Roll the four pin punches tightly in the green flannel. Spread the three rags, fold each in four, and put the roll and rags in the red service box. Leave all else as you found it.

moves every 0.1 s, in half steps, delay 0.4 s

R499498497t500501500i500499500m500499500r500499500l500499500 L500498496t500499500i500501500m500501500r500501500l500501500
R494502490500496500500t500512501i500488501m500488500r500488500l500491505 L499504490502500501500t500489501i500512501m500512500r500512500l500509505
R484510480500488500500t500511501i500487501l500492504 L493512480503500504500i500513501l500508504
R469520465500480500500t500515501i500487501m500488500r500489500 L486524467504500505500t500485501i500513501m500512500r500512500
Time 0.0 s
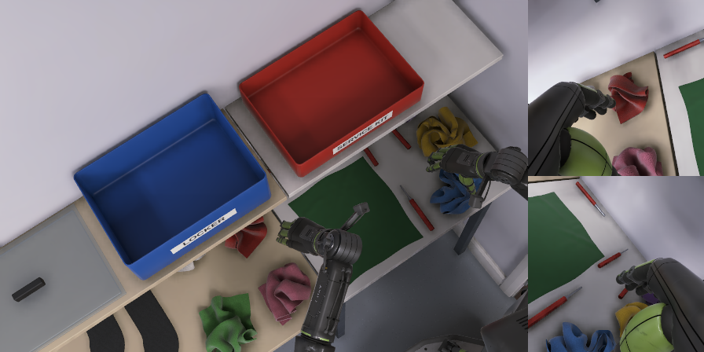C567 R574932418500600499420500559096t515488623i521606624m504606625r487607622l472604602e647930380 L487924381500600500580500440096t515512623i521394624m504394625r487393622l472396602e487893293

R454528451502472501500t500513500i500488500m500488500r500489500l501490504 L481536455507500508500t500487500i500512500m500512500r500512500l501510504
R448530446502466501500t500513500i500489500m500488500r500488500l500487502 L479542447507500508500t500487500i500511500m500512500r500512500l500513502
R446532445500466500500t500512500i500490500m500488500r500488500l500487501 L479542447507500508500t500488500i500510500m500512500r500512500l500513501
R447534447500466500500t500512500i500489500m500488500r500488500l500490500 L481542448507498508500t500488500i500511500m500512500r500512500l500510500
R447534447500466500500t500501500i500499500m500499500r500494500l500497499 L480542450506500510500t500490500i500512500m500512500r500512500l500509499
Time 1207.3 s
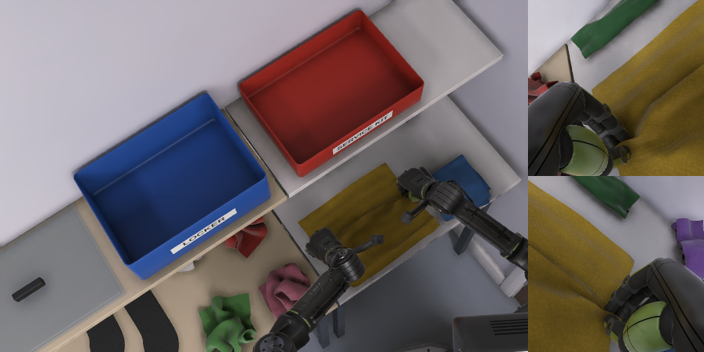C567 R552979425499600500446499584000t517544621i521559624m504558624r488556621l472557610e626940360 L498978390500600501554500416000t515462625i521446626m504448625r487448622l472446609e468905309

R501504498t501518492 L499504497t503469487i498515493m501508495
Ri499486495 Lt504466484i498518492m501510495
Lt504467485
R502504497i499485494m500493497r500499500
Rt501519491l500499500
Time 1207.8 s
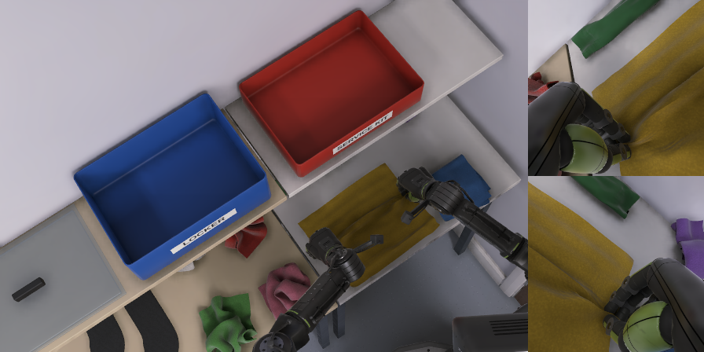C567 R552979425499600500447499584000t517544621i521559625m504557624r488554621l472556610e626940360 L498977390500600501554500416000t515461626i521448626m504450626r487453622l472451609e468905309

L499504497
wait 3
Ri500484494
hold
L499502497
Rt501519491
L499504497
R500502496
hold
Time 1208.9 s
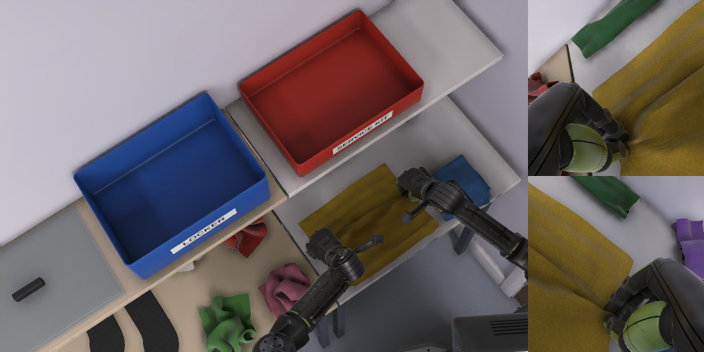C567 R552979425499600500446499584000t517544621i521559625m504556625r488553621l473554610e626940360 L498977390500600501554501416000t515459625i521447626m503451626r487453622l472451609e468905309

hold
R501504498
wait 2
R501494498 L499494497
R502484497 L499482497
R499466497r500499500 L498468499
R500456496501498498500t501519491 L501456498
R502452497 L502452497
R502452497 L501452498
R500452496502500501500l500499500 L501454498501500503500e491476504
R500454496503500502500m501493497 L501454498503500504500e491476504
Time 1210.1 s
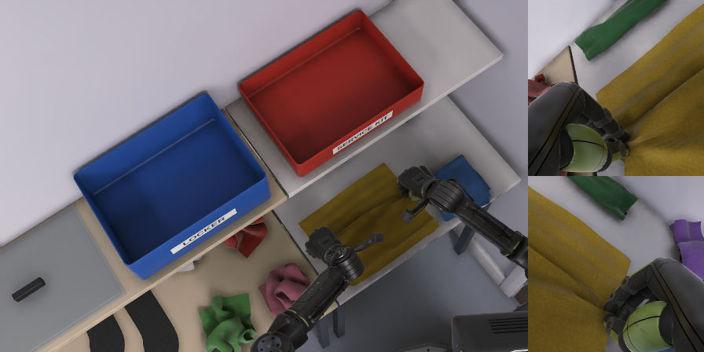C567 R552976425500600500446500584000t517545621i522559625m504556624r488552621l473554610e626939361 L498974390500600500554500416000t515459625i521447626m503451626r487453622l472451609e467904309

R503454495507500504500 L502454497507500504500e490478501
R504454493509500505500 L503454495509500505500
R504454493511500509500 L504454493512500507500
R502454492513500510500 L503454490514500508500
R503454490514500508500 L503456490513500510500
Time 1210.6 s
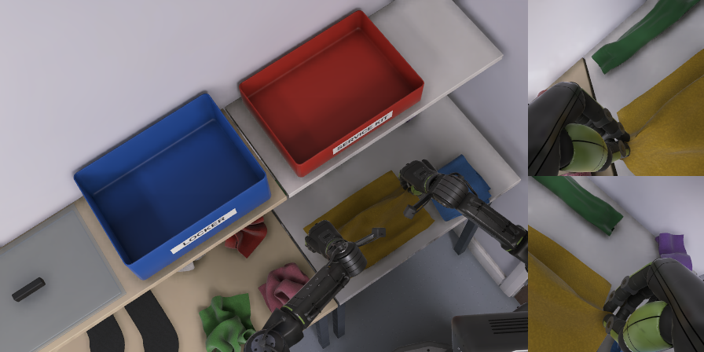C567 R552963425500600502446498584000t517545622i522559626m504556624r488552621l473554610e627937364 L498962390498600502554502416000t515459625i521447626m503451626r487453622l472451609e464898310

R505454491514500508500 L504456493513500510500
R504456493512500507500t501519491 L504456493512500507500
R502458492512500507500 L504456493512500507500
R502464492509500508500 L502464492509500508500e496486503
R503474495508500507500 L501476494509500505500e498486503
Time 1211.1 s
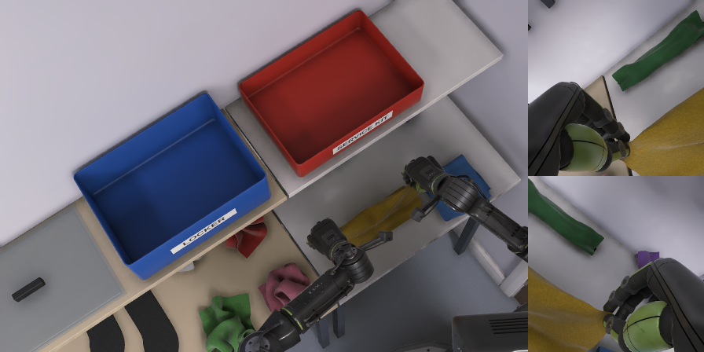C567 R553951424492599513446485583000t517545622i522559626m505555625r488552621l473553610e630937363 L499950389492599513553515417000t515459625i521447626m503451625r487453622l472451609e461894308

R502484497 L502486497e499492502
Le502500501
hold
hold
hold
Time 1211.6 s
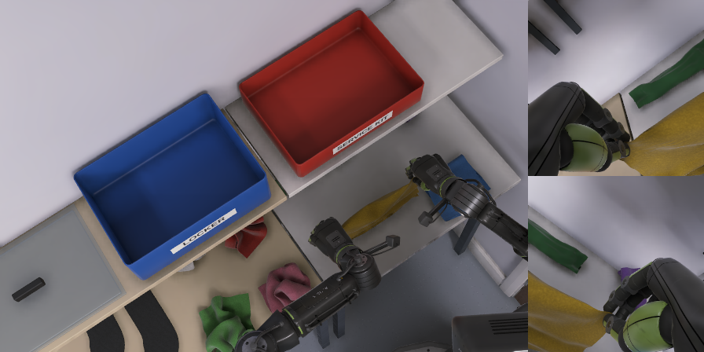C567 R554941423486596522448473581000t517545622i522559626m505555625r488552621l473553610e632938361 L499940388485596523552527419000t515459625i521447626m503451625r487453622l472451609e460891308

hold
hold
hold
hold
hold
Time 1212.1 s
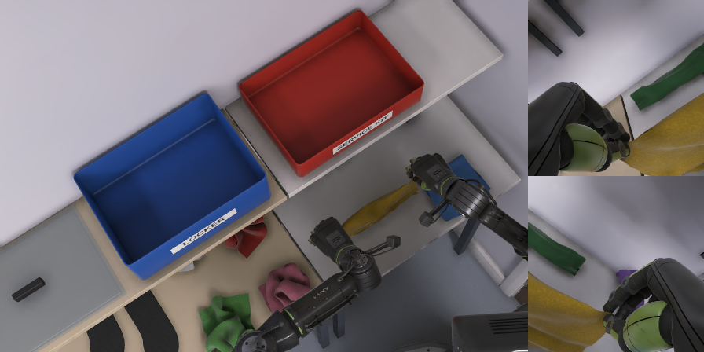C567 R554940423485596523448473581000t517545622i522559626m505555625r488552621l473553610e633937361 L499939388485596523552528419000t515459625i521447626m503451625r487453622l472451609e460891308

hold
hold
hold
hold
R509500484507500504500 L507498483507500504500
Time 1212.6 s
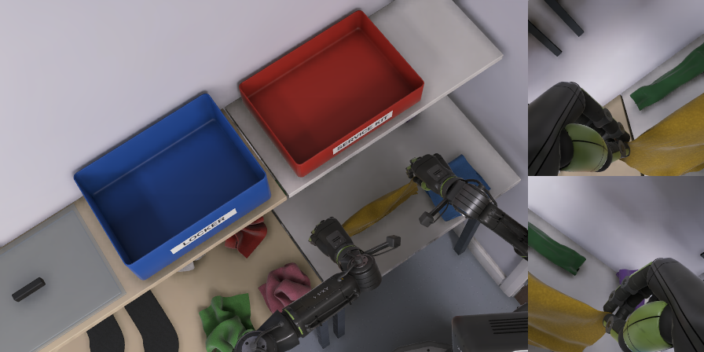C567 R554940423485596523448473581000t517545622i522559626m505555625r488552621l473553610e633937361 L499939388485596523552528419000t515459625i521447626m503451625r487453622l472451609e460891308

R519500467514500508500 L519500467513498510500
R530500450521500512500 L529502448520498513500
R539502439527500517500 L538502436525500516500e509530496
R542504434529500518500 L538504432526500519500e513532501
R540506433527500517500 L539506435528500520500e520538505
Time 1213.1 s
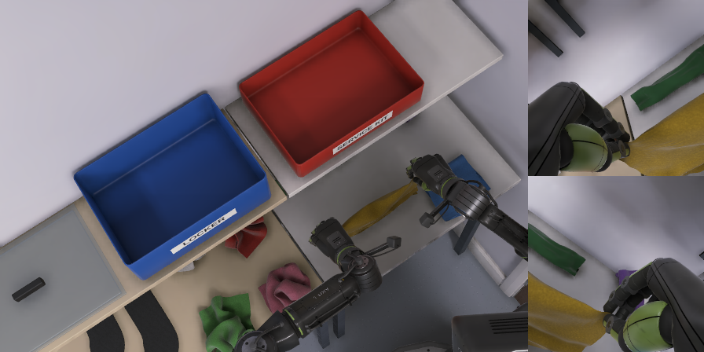C567 R554941422484596524448471580000t517545622i522559626m505555625r488552621l473553610e634938360 L500939387484595525551530419000t515459625i521447626m503451625r487453622l472451609e460892307

R539512435527500517500 L539512435527500517500e528552500
R538520436526500515500 L538518436523500515500e533568486
R536528440521500512500 L534528439521500512500e533578470
R533536445516500509500 L531536444516500509500e533576461
R526546453507500504500 L525546455e528568454
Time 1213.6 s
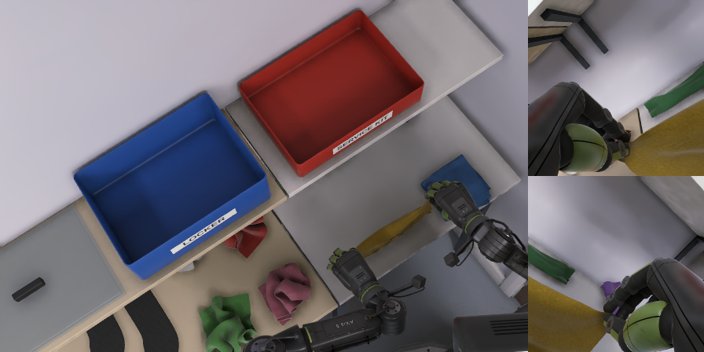C567 R564941407471584545455446571000t517545621i522560626m505555625r488552621l473553610e651939332 L509940372470584546545555429000t515459625i521447626m503451625r487453622l472451609e463901307

R520556465497500498500 L519554467497500498500e524558445
R512562482486500492500 L511562481486500492500e516550438
R506564494479500488500 L504564493479500488500e513540441
R499564502475500484500 L500564500475500484500e511532444
R497560505473500483500 L496560503475500484500e506518460
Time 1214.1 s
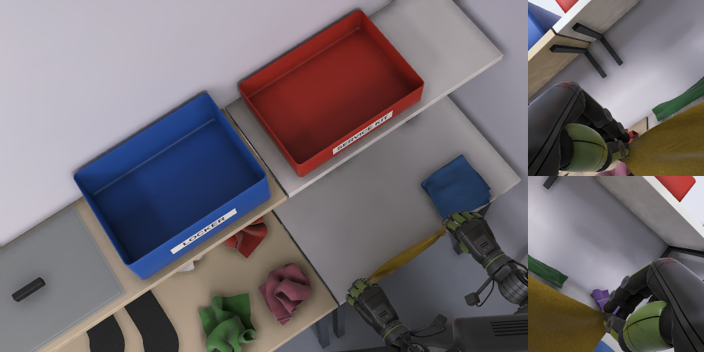C567 R573948393463572558461431561000t517545621i522560626m505555625r488552621l473553610e654932296 L517947358463572558539569439000t515459625i521447626m503451625r487453622l472451609e472920299

R497548505478500486500 L495548504478500486500
R498532503485500489500 L495532504485500489500
R497514501491500495500 L499516502492500493500
R498504499
L501498498
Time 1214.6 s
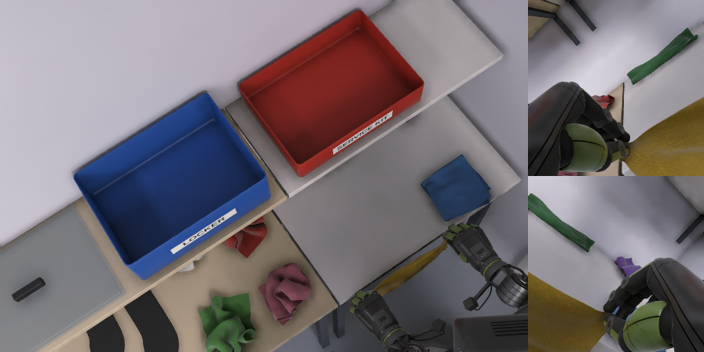C567 R575967389472586544454448572000t517545621i522560626m505556625r488552621l473553610e657932302 L520966354471586543546552428000t515459625i521447626m503451625r487453622l472451609e475930284

hold
hold
hold
hold
R499498502 L499500502
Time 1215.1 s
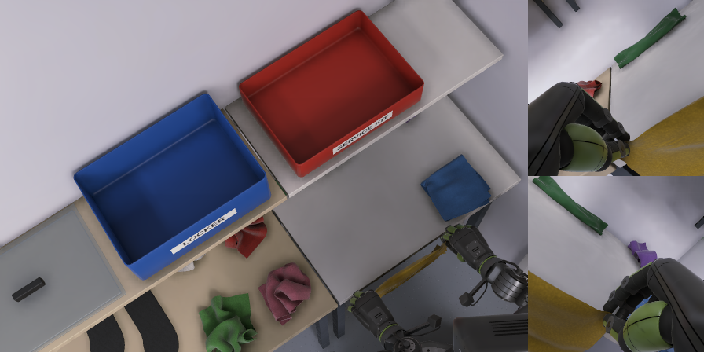C567 R575973389477590537451456576000t517545622i522560626m505556625r488552621l473553610e658933307 L520971354476590537549544424000t515458625i521447626m503451625r487453622l472451609e475930283

hold
hold
L498498499
hold
hold
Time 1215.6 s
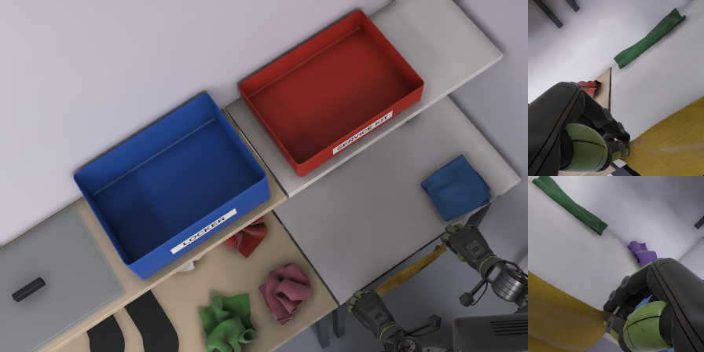C567 R575972390476590537451456576000t517545622i522560626m505556625r488552621l473553610e658934307 L520971354476590537549544424000t515458625i521447626m503451625r487453622l472451609e475930283

hold
R493500508498500499500 L495500509498500499500
R488502516497500498500 L488502516497500498500
R483506527495500497500 L480506528497500498500
R476506535495500497500 L476508535495502497500
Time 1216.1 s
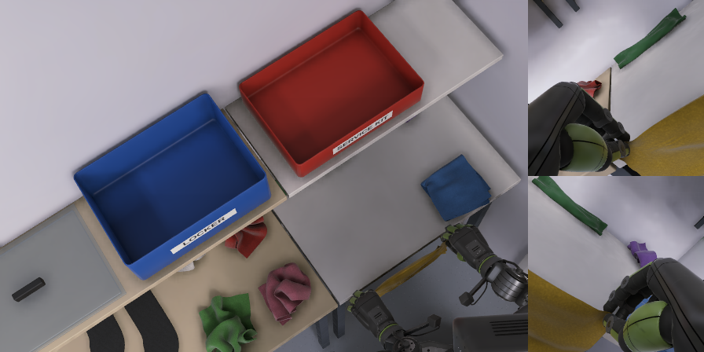C567 R575972390476590537451456576000t517545622i522560626m505556625r488552621l473553610e658934307 L519971355476590537549544424000t515458625i521447626m503451625r487453622l472451609e475930283

R474506538493500496500 L474508538493502496500e486482517
R474504538493500496500 L474506538492500493500e487482520
R474504538492500493500 L475504536492500493500e490484517
R474502538491500492500 L474500538490500494500e490484517
R475500536488500493500 L474500538488500493500e491482520
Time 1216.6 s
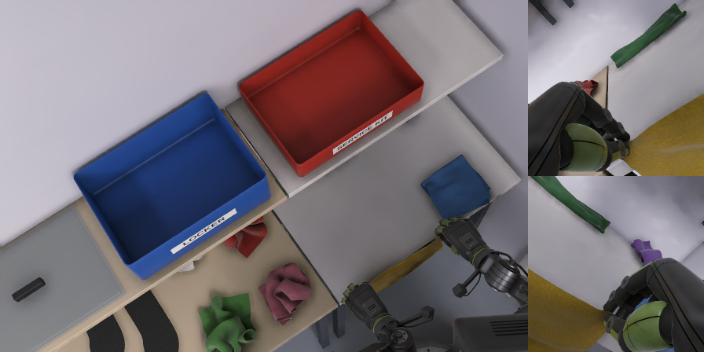C567 R571974395478591534451460577000t517545622i522560626m505555625r488552621l473553610e655937316 L516973360478591534549541423000t515458625i521447626m503451625r487453622l472451609e474928285

R477498537486500492500 L476500539489500491500e493482521
R474498538486500492500 L476498539487500490500e492480523
R473498540486502492500 L475500536487500490500e494480524
R474498538486500492500 L474498538487500490500
R474498538485500489500 L474498538484500491500
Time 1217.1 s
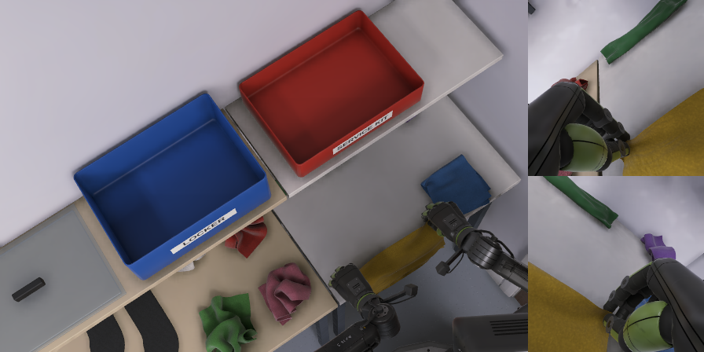C567 R564976406484595526448470580000t517545622i522559626m505555625r488552621l473553610e649941332 L509974371483595525551530419000t515458625i521447626m503451625r487453622l472451609e471924290

R476498539482500488500 L474500538481500489500
R476498539479500488500 L474500538480500487500
R473498540477500487500 L473498540477500485500
R472498537477500485500 L476498539477500485500
R478496531480500487500 L481498530482500488500
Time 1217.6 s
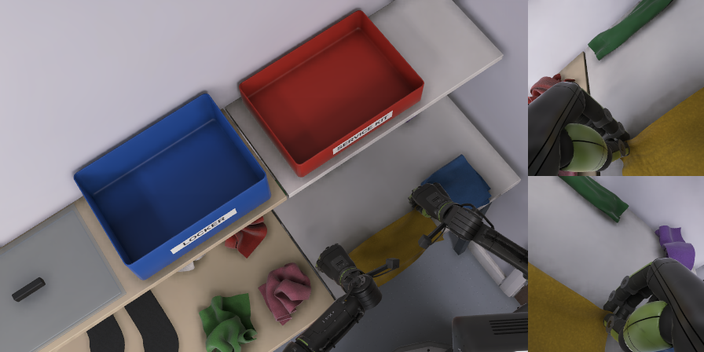C567 R557976417493599512447486583000t517545621i522559626m505555625r488552621l473553610e638941350 L502975382492599512553514416000t515458625i521447627m503451625r487453622l472451609e469918297

R486496522486500492500i498483494 L487498520487500490500e507480529
R493496508493500496500 L493498508494500494500
L497496501498500499500
Rt502519491i498483493
R501498498m500493497r500499500
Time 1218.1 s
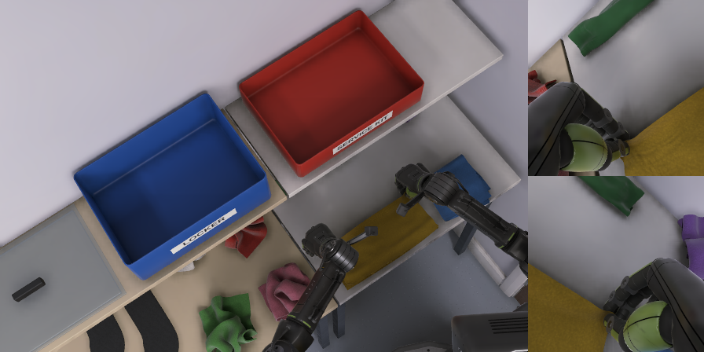C567 R551977427506599491446511584000t517546621i522559626m505555625r488552621l473553610e622937366 L496975392505599491553490416000t515458625i521446627m503451625r487453622l472451609e471913307

hold
hold
Rl500499500
hold
hold
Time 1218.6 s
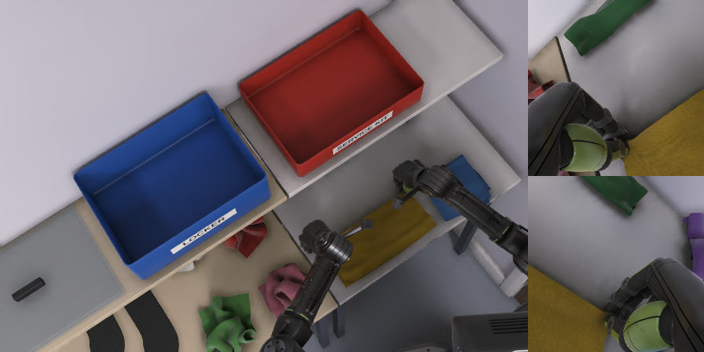C567 R550977428508599488447514583000t516545622i521559626m505555625r488552621l473553610e620936368 L495975393507599488553486416000t515457625i521446627m503451625r487453622l472451609e471911309

Lm501508496
Rt501512494i499488495m500497498r499504501l499504500 Lt503479490i499513494m501503497r500496500l499496501
Rt500496500i500499498m500505500r500510501l500507500 Lt501498497i500499498m501491499r500489501l499488501
Rt499483502i500507499m500511500r500511500l499514500 Lt500514499i500487500m500485500r500479502l500481501
Rt499480503i500509500m500511500r500513500l500510500 Lt500518500i500487499m501486500r500484500l500487500
Rt499483503l500507500 Lt500518501i500488499m500487501r500490499l501494499
Rt500493501l501505500 Lt500508500i500496499m500494500l501496499
Ri500501500 Lt500502500m500497500
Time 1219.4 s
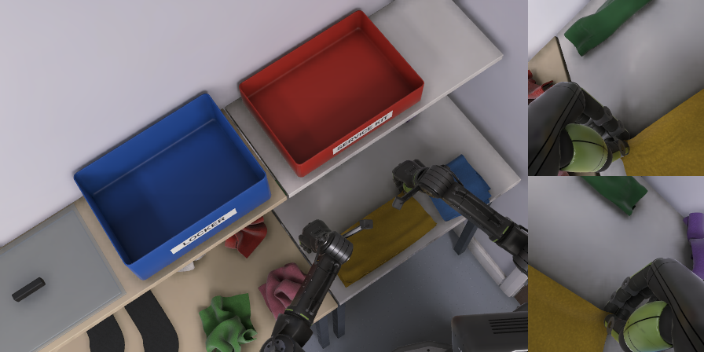C567 R550977428508599488447514583000t516545621i521559626m504557625r487555622l472556609e620936368 L495975393507599488553486416000t515457624i521445626m504449625r487449622l471446610e471911309

Rt500501500
hold
hold
hold
hold
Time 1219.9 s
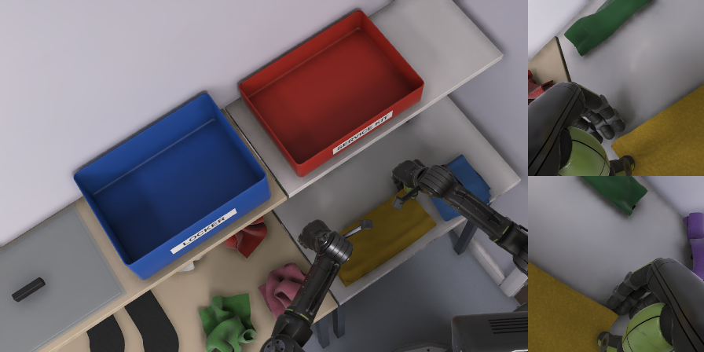C567 R550977428508599488447514583027t515526624i521568625m504567625r487567622l473568610e620936368 L495975393507599488553486416027t515474624i521432625m504432625r487432622l472431609e471911309

hold
hold
L502498497
hold
R500496496
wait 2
R501498498
Rt500495500i500504500m500505500r500505500l500505500 L499496497t500505500i500495500m500494500r500494500l500494500
R503492499502500501500t500483500i500516500m500517500r500516500l500517500 L497490496t500517500i500483500m500482500r501484500l500482500
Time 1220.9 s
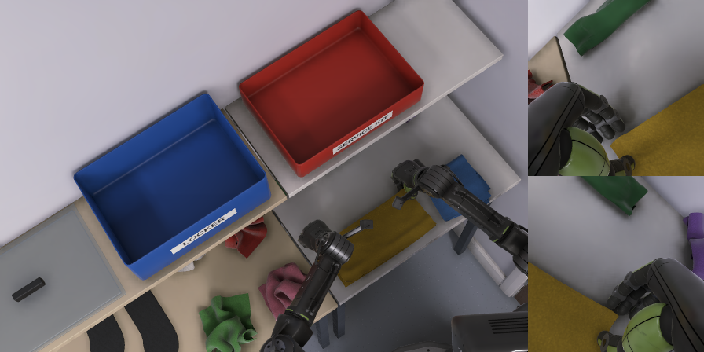C567 R550977428508599488447514583026t515526624i521568625m504567625r487568622l473569610e620936368 L495975393507599488553486416027t515474624i521432625m504432625r487432622l472430609e471911309

R503484502t500482500i500517500m500517500r500516500l500518500 L497484496502500501500t500517500i500483500r501484500l501485500
R504476500503498502500r500513500 L497478498503502502500r500488500
R504470497507494504500l500504499 L495472497506506501500t500505500l500496499
R507470492507488504500 L497468498508512502500
R506470485506482506500 L500468500507518504500
R505470480506478506500l500501500 L505470503507524504500
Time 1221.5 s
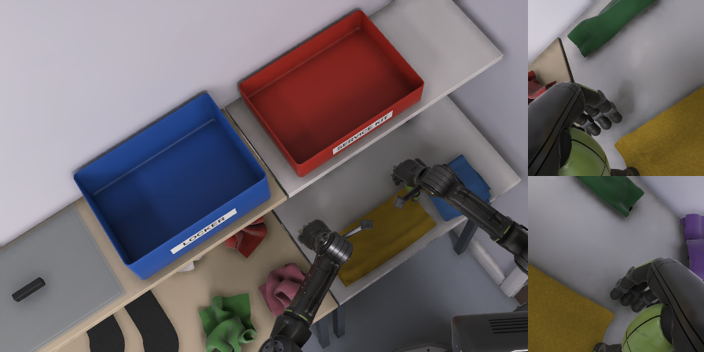C567 R551975428507599489446513583057t515511625i521583626m504583625r487582622l473587610e620936368 L495973393507599489553487416058t515489624i521417625m504416625r488417622l473415610e471910308

R505470475506474506500l500501500 L505472503508528502500
R506474473506470506500 L507474504508530502500
R505478471504468505500l499502499 L509476505508530502500
R502482471503468504500 L510482506506530501500
R502486471503468502500 L510486506504532500500
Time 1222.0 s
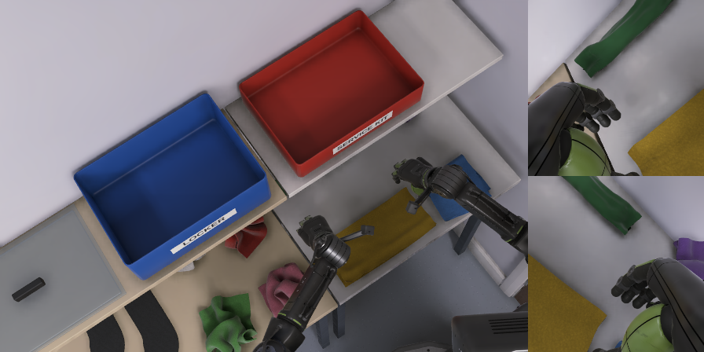C567 R552968426504600495436506576062t515508624i521585625m504585625r487586622l474585610e627935368 L494966393503600494541493409062t515492624i521415625m504415625r487414622l472412609e467908306

R502490471502468501500l500501500 L509490508502532501500e493480505
R500494470500468500500l500501500 L512494507500532500500e495480509
R500496472500468500500 L515496506501532498500e499486511
R500496470500468500500l499502499 L515496506501530498500
R500494470500468500500 L514494508500532500500
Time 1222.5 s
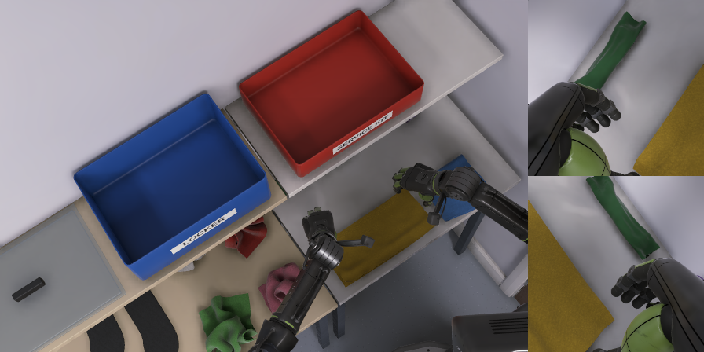C567 R553962419500600500416500554063t515508624i521585625m504585625r487586622l473584610e636932368 L497961396500600500513500401062t515492624i521415625m504415625r487414622l472412609e463904304

R499494469500468500500 L514494508500532500500
R498496471500468500500l500501500 L515496506501532498500
R500496472498470499500l500501500 L515496506503532499500
R500496475498474499500 L511496504502526501500
R501496482500482500500l499502499 L508496502500518500500
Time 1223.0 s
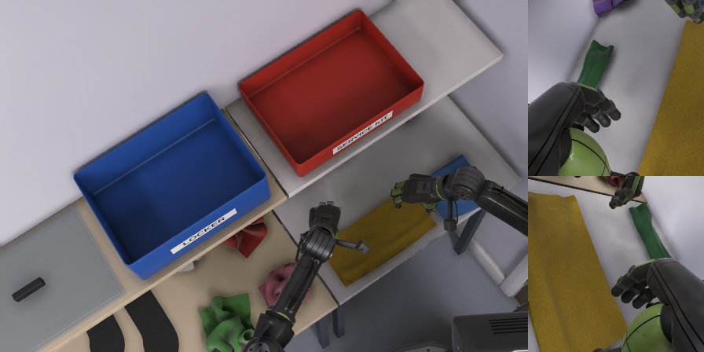C567 R553962412500600501403500526063t515508624i521585625m504585625r487586622l473584611e640929370 L500960398500600500483500401062t515492624i521415625m504415625r487414622l472412609e462900306

R500498488500490500500 L504496500500510500500
L501498498500504500500
Rl500501500
Rl499505498
hold
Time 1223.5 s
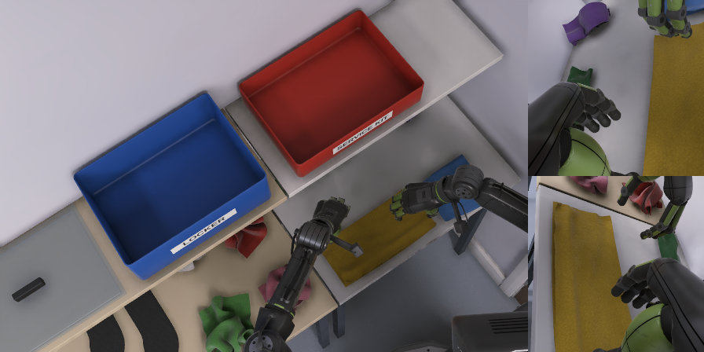C567 R553961405500600501400500500063t515508624i521585625m504585625r487586622l473584611e641927372 L504960400500600500458500409062t515492624i521415625m504415625r487414622l472412609e464898310

hold
Rl500501500
L500498496
hold
Rl499502499
Rl499502499 L499498497
hold
R497498496500498500500t500499500i500501500m500501500r500501500l500503499 L503498499500502500500t500501500i500499500m500499500r500499500
R492500489500492500500l499505498 L511500501500508500500
R487502482500482500500 L519502506500516500500
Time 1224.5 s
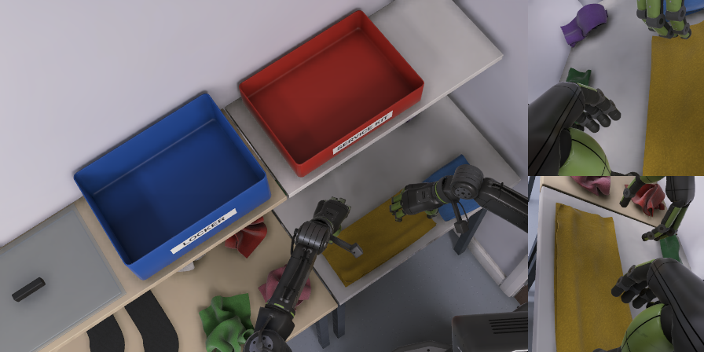C567 R553961405500600500400500499063t515508624i521585625m504585625r487586622l473585610e641927372 L504960400500600500457500410062t515492624i521415625m504415625r487414622l472412609e464898310

R482504474500474500500 L526506510500524500500
R478504469500470500500l499503499 L533506514500528500500
R475506467500470500500 L533506514500530500500
R475506467500470500500 L533506514500530500500
R476506468500470500500 L533508514500530500500
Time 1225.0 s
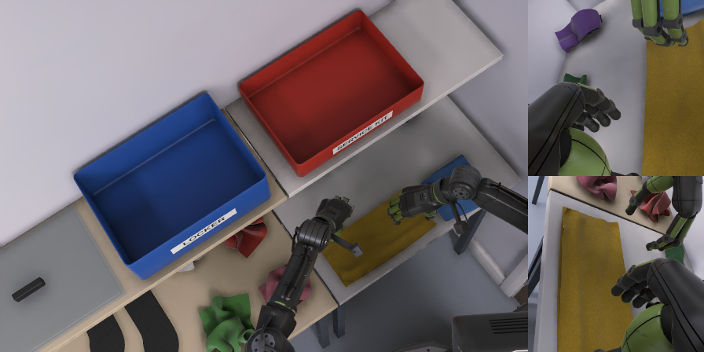C567 R551962403500600500400500492064t515507624i521586625m504586625r487587622l474585610e640927373 L506960401500600500451500413064t515493624i521414625m504414625r487414622l472412609e466899311

R474510469500470500500 L533512514502528501500
R471514470500474500500 L532518513502526501500
R470520472500480500500 L531522510501522498500
R474524476500484500500 L526526507501518498500
R478526481500488500500 L520526505500514500500
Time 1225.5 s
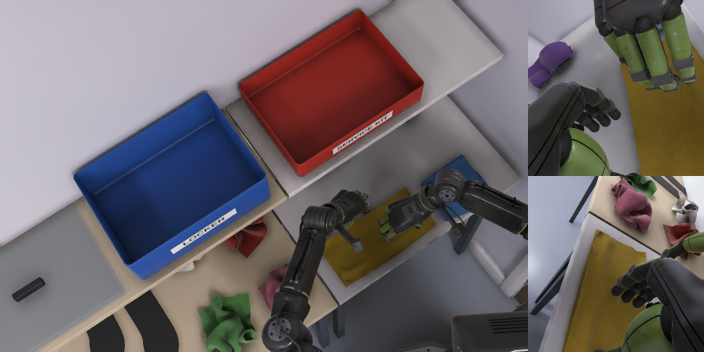C567 R545964395500600500407500464064t515507624i521586625m504586625r487587622l474584611e633928375 L515963406500600499429499430064t515493624i521414625m504414625r487413622l472412609e475901320

R483526486 L514524503500508500500
R490526490500498500500 L507524499502504501500
R497524494 L502522497
R499520497 L500518496500500500500
R501516498 L497514496
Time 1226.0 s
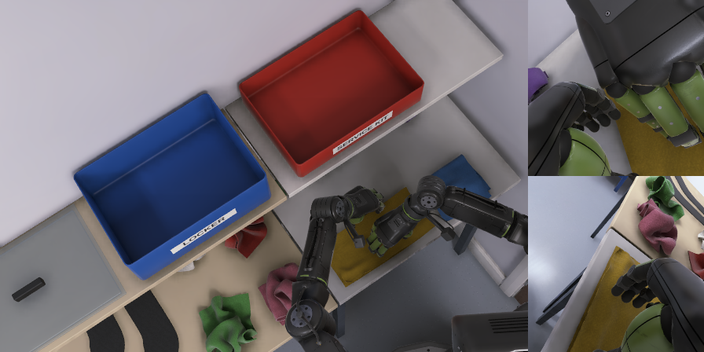C567 R538970389500600500415500447064t515507624i521586625m504586625r487587622l474584611e625930375 L523970410500600500417500445064t515493624i521414625m504414625r487413622l472412609e488904327

R499508497 L499508497
R499502497
hold
hold
hold
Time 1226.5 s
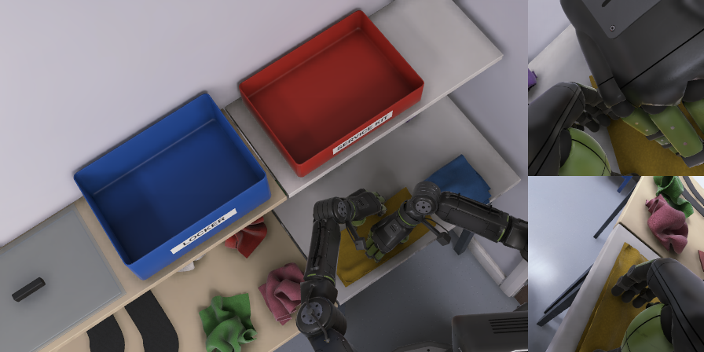C567 R537977388500600500415500447064t515507624i521586625m504586625r487587622l474584611e623931374 L523976410500600500416500446064t515493624i521414625m504414625r487413622l472412609e493907328

hold
L499496497
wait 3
R501500498 L499498497
R499502497 L499500497
R499504497 L500502496
R499504497 L500504496
R499502497
R499502497 L500502496
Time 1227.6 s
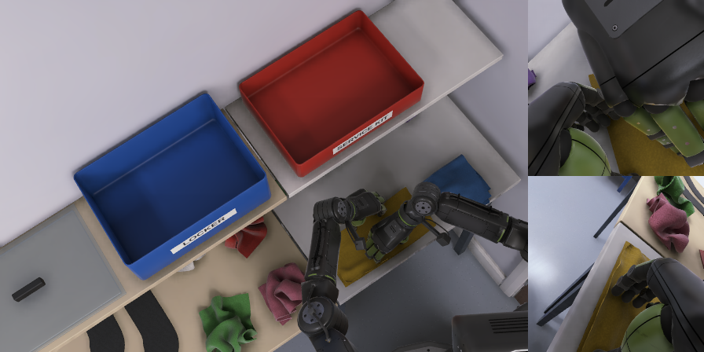C567 R537977388500600500415500447064t515507624i521586625m504586625r487587622l474584611e623932373 L523976410500600500416500446064t515493624i521414625m504414625r487413622l472412609e493907328

R499504497
Ri500501500 L499502497
Rt501501500
R501502498 Li500499500m500499501
Rm500501501 L500504496
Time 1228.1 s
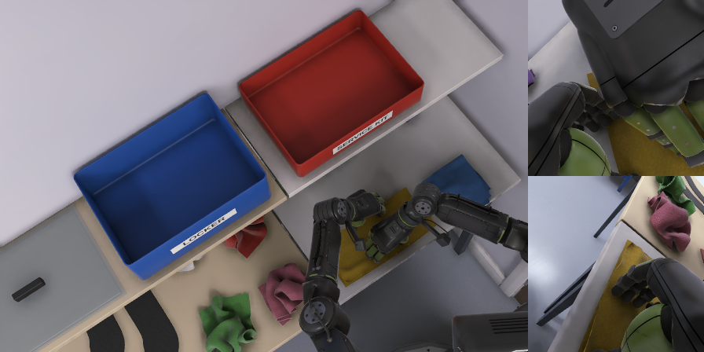C567 R537978388500600500415500447064t515507624i521586625m504586625r487587622l474584611e623932373 L524977410500600500416500446064t515493624i521414625m504414625r487413622l472412609e494907328

Ri501501500
Ri501501500 Li500499501m500498501
hold
Rt500506500i500495500m500495500r500496500l499503499 Lt500494500i500505500m500504500r500505500l500505500
Rl499502499 Li500503499m500505500l500506500
Ri500495500m500495500r500495500l499502499 L498502495r500505500l500506500
R499504497t500505500i500495500m500495500r500495500l499503498 Lt500495500i500505500m500505500r500505500l500506500
Ri500495500m500495500r500495500l499503498 L497504496t500495500i500506500m500505500r500505500l500506500
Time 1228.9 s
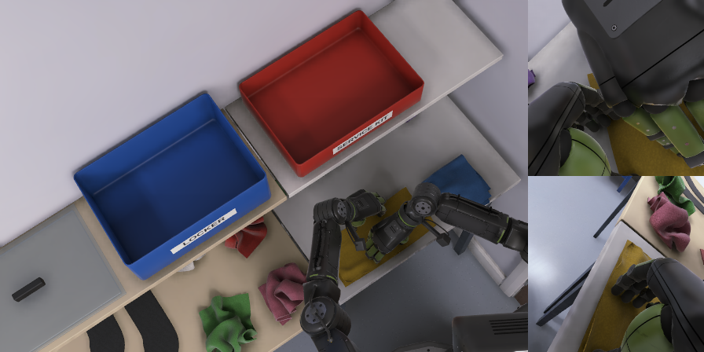C567 R537978388500600500415500447065t515507624i521587625m504586625r487587622l474584611e623932373 L524977410500600500416500446064t515493624i521414626m504414625r487413622l472412609e495907329

Rt500505500i500495500m500495500r500495500l499503498 Lt500495500r500505500l500506500
Ri500495500m500495500r500495499l499508498 Li500505500m500504500r500505500l500506500
R501502498t500504500i500495500m500495500r500494499 L500502496t500495500i500505500m500504500r500506500l500506500
Rt500504500i500495500m500495500r500494500 Lm500504500r500506500l500506500
Rt500499500i500495500m500495500 Lt500501500i500504500m500504500r500506500l500505500
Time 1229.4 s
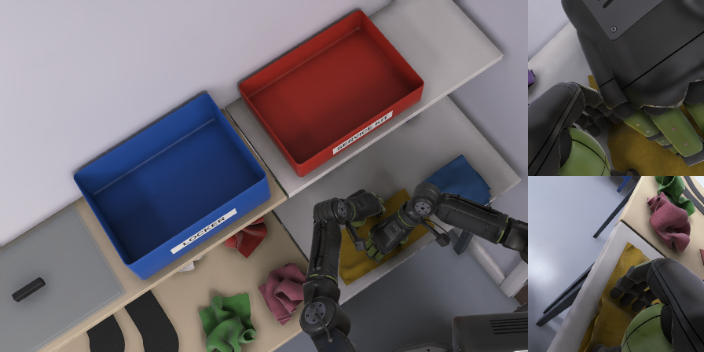C567 R536978387500600500415500447053t515512624i521580625m504579625r487580622l474583611e623932373 L524977410500600500416500446053t515488624i521420625m504420625r487421622l472421609e495907329

Rt500499500i500495500m500495500r500495500 Li500504500m500504500r500506500l500505500
R501504498i500495500m500495500r500495500 Li500504500m500504500r500506500l500505500
Ri500496500m500495500r500495500 Li500504500m500504500r500506500l500505500
Ri500496500m500495500r500495500 L497504496i500504500m500504500r500506500l500505500
Ri500496500m500495500r500495500 Li500504500m500504500r500506500l500505500
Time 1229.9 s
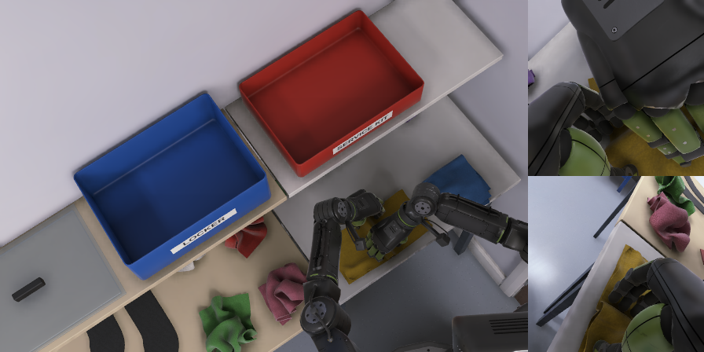C567 R536978388500600500415500447042t515516624i521574625m504572625r487572622l472590609e623932373 L524977410500600500416500446043t515484624i521426625m504426625r487430622l472430609e495907329

Ri500496500m500495500r500495500 Li500504500m500504500r500506500l500505500
Ri500496500m500494500r500495500 Li500504500m500504500r500506500l500505500
Ri500496500m500494500r500495500 Li500504500m500504500r500506500l500505500
Ri500496500m500494499r500494500 Li500504500m500504500r500506500l501505500
Ri500496500m500494499r500494500 L498502495i500504500m500504500r500506499l501505500
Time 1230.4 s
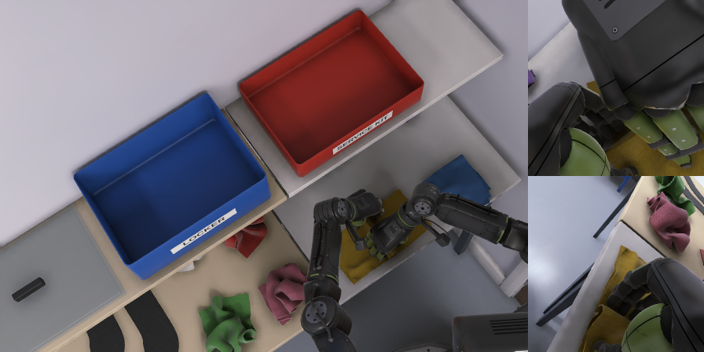C567 R536978387500600500415500447036t515515624i521568625m504565626r487564622l472590609e623932373 L524977410500600500416500446038t515485624i521431625m504432625r487439622l472438609e495907329

R504502497i500496500m500495500r500494500 Li500504500m500504500r500506499l500505500
Ri500496500m500496500r500494500 Li500504500m500504500r500505500l500505500
R501504498i500496500m500496500r500494500 Li500504500m500504500
Ri500496500m500495500r500494500 L497504494i500504500m500504500
Ri500496500m500495500 Li500504500m500504500
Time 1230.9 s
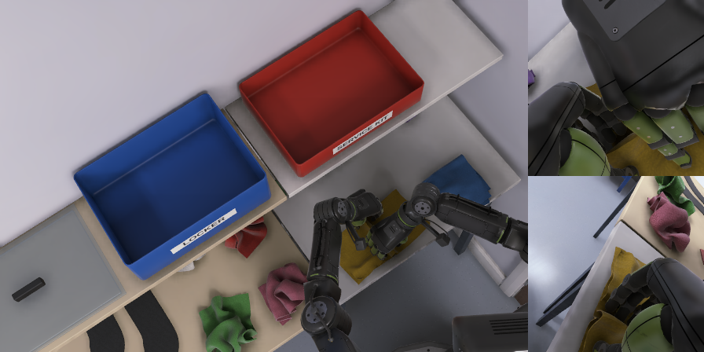C567 R536978388500600500415500447029t515515624i521562625m504557625r487556622l472590609e623932373 L524977410500600500416500446033t515485624i521437625m504438625r487448622l472446609e495907329

Ri500496500m500495500 Li500504500m500504500
Ri500495500 L497504496i500504500m500504500
Ri500495500 Li500504500m500504500
Ri500495500 Li500504500m500504500
Ri500494499 Li500504500m500504500
